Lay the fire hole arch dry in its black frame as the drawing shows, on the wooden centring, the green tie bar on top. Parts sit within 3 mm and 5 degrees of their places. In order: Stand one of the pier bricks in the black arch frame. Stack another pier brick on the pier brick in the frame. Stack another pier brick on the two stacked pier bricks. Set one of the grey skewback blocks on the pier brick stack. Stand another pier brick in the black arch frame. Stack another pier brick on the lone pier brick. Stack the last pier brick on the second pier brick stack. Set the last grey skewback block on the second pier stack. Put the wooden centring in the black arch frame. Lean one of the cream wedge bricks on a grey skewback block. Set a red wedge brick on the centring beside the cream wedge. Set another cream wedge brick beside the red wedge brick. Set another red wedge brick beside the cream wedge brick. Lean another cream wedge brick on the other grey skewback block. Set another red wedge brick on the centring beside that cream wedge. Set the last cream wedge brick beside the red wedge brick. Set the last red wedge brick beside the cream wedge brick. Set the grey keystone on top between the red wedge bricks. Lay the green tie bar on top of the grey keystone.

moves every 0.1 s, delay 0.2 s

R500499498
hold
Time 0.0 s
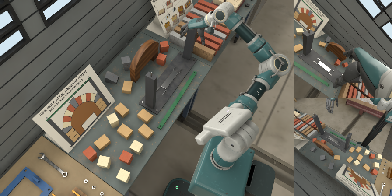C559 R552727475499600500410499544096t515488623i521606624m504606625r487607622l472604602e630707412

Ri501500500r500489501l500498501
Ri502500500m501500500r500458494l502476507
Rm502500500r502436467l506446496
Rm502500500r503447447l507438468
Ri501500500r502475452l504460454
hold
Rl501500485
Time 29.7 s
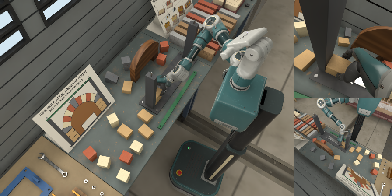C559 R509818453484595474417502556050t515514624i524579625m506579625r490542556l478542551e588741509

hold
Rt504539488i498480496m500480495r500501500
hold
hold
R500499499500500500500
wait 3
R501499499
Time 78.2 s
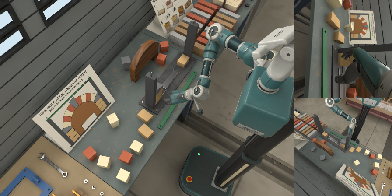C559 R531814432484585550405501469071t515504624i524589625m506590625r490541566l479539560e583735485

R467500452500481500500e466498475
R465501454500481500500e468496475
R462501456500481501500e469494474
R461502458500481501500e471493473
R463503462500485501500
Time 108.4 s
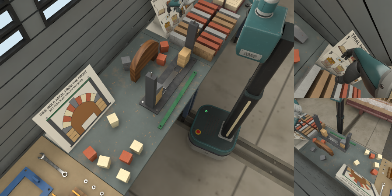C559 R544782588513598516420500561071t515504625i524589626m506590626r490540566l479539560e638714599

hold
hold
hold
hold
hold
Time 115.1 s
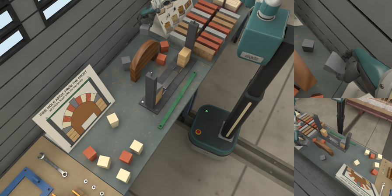C559 R493779562498599487401500516049t515514625i525579626m506578625r490542556l478542551e605719585

R503474494500479500500
R505479493500480500500
R506483492500480500500
R508488491500480500500t505539488r500501500
R509492491500480500500e470501477
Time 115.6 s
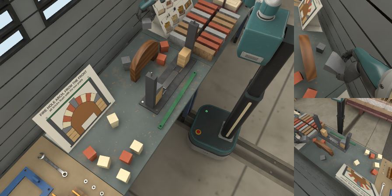C559 R494766558502599488402500481049t515514625i525579626m506578625r490542556l478542551e604717584

R511495491500480500500e472500478
R511496491500480500500
R513499490500480500500
R513501489499480500500
R514503489499480499500
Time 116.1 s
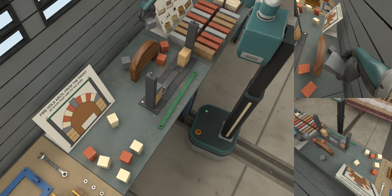C559 R498764553506599490415500448049t516514624i525579626m506578625r490543556l478542551e602718583

R515504489500480499500
R516506489500480500500
R517507488499480500500
R517507488499480500500
R518508488500480499500
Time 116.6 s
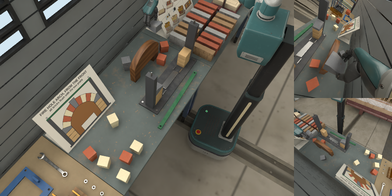C559 R504766547509599493438500421049t516514624i525579626m506578625r490543556l478542551e600721580

R518509488500480499500e471502472
R519509488499480499500e471500473
R519510488499480500500e472502473
R520510488500480500500e473504473
R520510487500480499500e473503472
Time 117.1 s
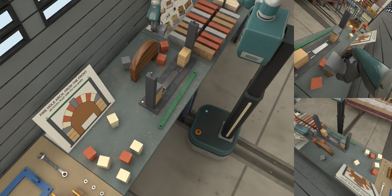C559 R512771541511599496470500405049t516514624i525579626m506578625r490543556l478542551e597724578

R521510487500480499500e474502473
R521510487499480499500
R522510488499480499500
R523510488500480499500
R523508488500481499500
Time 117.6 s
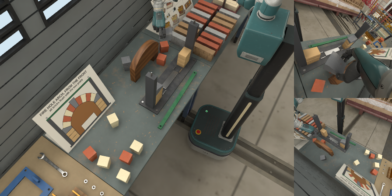C559 R521776534512599500505500400049t516514624i525579626m506578625r490543556l478542551e596726576

R524508487500481499500
R524508487500480499500
R525508487500480499500
R525507488500480499500e477501476
R525507488500480499500e478500477
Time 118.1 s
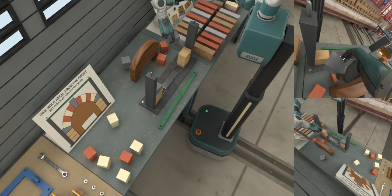C559 R532781527512599505538500408049t516514624i525579626m506578625r490543556l478542551e596729574

R525507488500480499500e477501476
R525508488500480499500
R525509489500480499500
R525510489500480499500
R525512490501481499500
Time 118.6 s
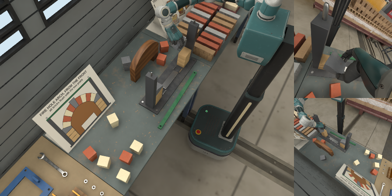C559 R544785521510599509568500427049t516514624i525579626m506578625r490543556l478542551e595731573

R522516491501486500500
R519520493500491500500
R512515496500496499500
hold
R502500501
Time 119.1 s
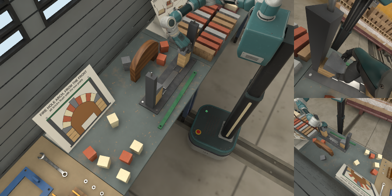C559 R553793516508599512583500444049t516514624i525579626m506578625r490543556l478542551e596735572

hold
hold
hold
R505505505502500499500
R508510509503499498500
R508511510503499498500
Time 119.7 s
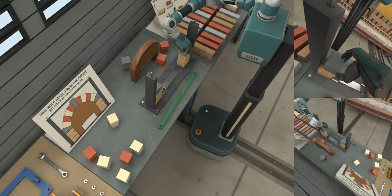C559 R553793517509599512582500443049t516514624i525579626m506578625r490543556l478542551e595735572

R507508508
R505506505e484500483
R504505503
R503503503
hold
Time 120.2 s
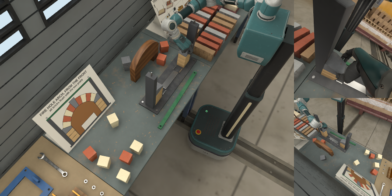C559 R555797519511598515583500444049t516514624i524579626m506578625r490543556l478542551e597736572

hold
R503499501
hold
hold
Ri498479495m499481495
R503499500
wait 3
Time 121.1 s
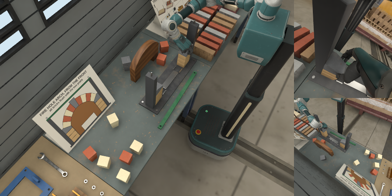C559 R555797519511598515583500444049t516514624i524579626m506578625r490543556l478542551e597736572

hold
R502501501t502521496i499489498m500490498
Rt499500500i500499500m500499500
Rt500499500i500501500m500501500
Rt500499500i500502500m500502500
Rt500499500i500503500m500502500
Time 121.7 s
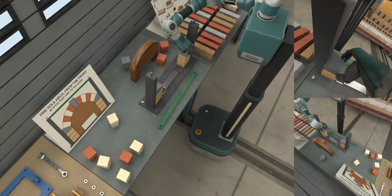C559 R555797519511598515583499444053t515511625i524580626m506579625r490543556l478542551e597736572

Rt500499500i500503500m500503500
Rt500493500i500508500m500508500r500498503l500499503
Rt500492500i500509500m500510500r500497504
Rt500494500i499506500m500506500r500498507l501498506
Rt500498500
Rr500500504l500500503
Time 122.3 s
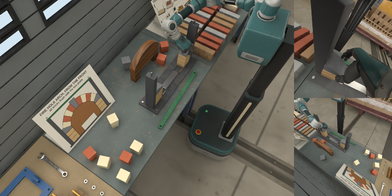C559 R555797519511598515583500444070t515504625i524589626m506589626r490541559l478541553e596736572

Rt500501500i500499500l500500502
Rr500500502l500500502
Rr500500502
hold
R502499502t500502500i500499500m500497500l500500501
R501490504t500504500i500496500m500495500
R499481507499501500500t500504500
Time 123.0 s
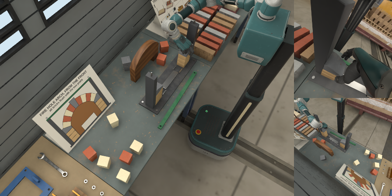C559 R555797519511598515583500444070t515504625i524589626m506589625r490540566l479539559e596736572

R496474510499507501500t500504500i500496500m500495500
R494473513498514501500t500504500i500496500
R493475515498519502500t500504500i500496500
R493480516498520502500i500499500m500498500
R493484516499520502500t500514498i499494499m500492498r500500498l501500498
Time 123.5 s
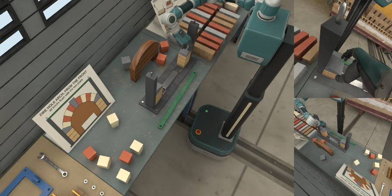C559 R553786523511599512575499434058t515510625i524583626m506582626r490540566l478539560e600731577

R493486515499520502500t500502500i500499500m500498500r499500500l501500500e493492497
R493488516499521502500t500499500m500501500
R492489517498521502500r500500501
R493491518498520502500
R493492518499520502500
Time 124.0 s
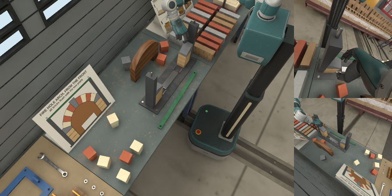C559 R548778531511599506547500412051t515514624i524581626m506580625r490540566l479539559e607728584

R492492518500520503500
R492493518500520503500
R492493519499520503500
R492494519499520503500e491495497
R492494520500520503500
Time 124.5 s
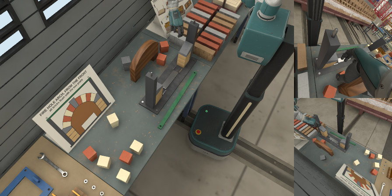C559 R543773539509600501514500401053t515513624i524581626m506581625r490540566l479539560e615727589

R492495520501520503500
R491495520500520503500
R491496520500520503500
R490496522500520503500
R490497522501520502500
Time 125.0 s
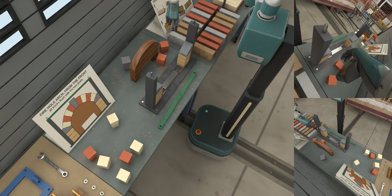C559 R537770549505600499479500402053t515513624i524581626m506581625r490540566l479539560e623725593

R489497523501520502500
R489497523501520503500
R488497526502520503500e485494496
R487498527502520503500
R485498530502520502500
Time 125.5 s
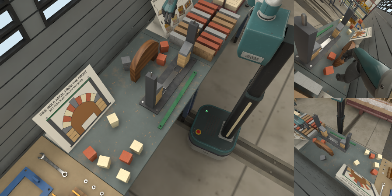C559 R531768560501600499446500416053t515513624i524581626m506581625r490540566l479539560e628723595

R485499531501518502500
R490499521501512502500
hold
hold
hold
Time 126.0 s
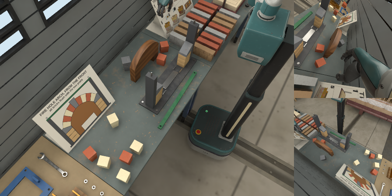C559 R524767573498600502425500434053t515513624i524581626m506581625r490540566l479539560e628721595

R503501501
hold
R502502502
hold
hold
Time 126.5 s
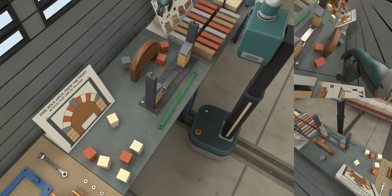C559 R524767573498600502425500434053t515513624i524581626m506581625r490540566l479539560e628721595

hold
B500502500
R503501501 B498508500
B496518500
B494529500
B493541501
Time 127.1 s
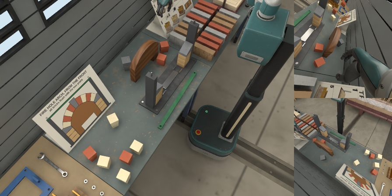C559 R524768573498600502425500434053t515513624i524581626m506581625r490540566l479539560e628721593

B492552501
B489559501
B487563500
B487565501
B486567502
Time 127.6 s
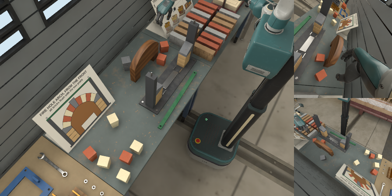C559 R516768546498600502425500434053t515513624i524581626m506581625r490540566l479539560e617722567

B483573502
B484574495
B487570500
B486563499
B485560501
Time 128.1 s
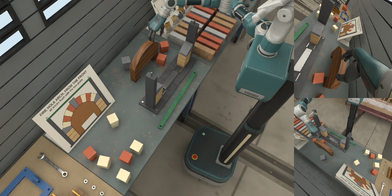C559 R511768516497600501424498435053t515513624i524581626m506581625r490540566l479539560e610721533

B487556502
B490550500
B492541499
B494532499
B495523500
